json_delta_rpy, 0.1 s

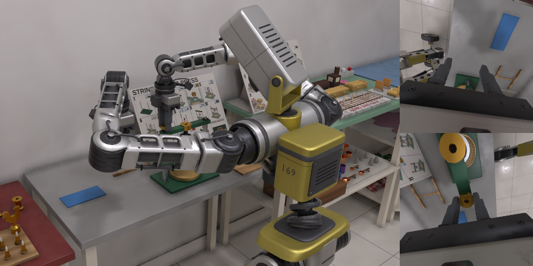R 427 129 234, 0 0 -100, -100 6 0, 28. L 384 332 231, 0 0 -100, 100 -6 0, 59. Base. Camera -699 970 854, 68 -60 -42, -65 -76 3

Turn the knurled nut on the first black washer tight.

{"right": {"rotation": {"roll": 0.0, "pitch": 0.0, "yaw": 10.8}, "grip": 0.36}}
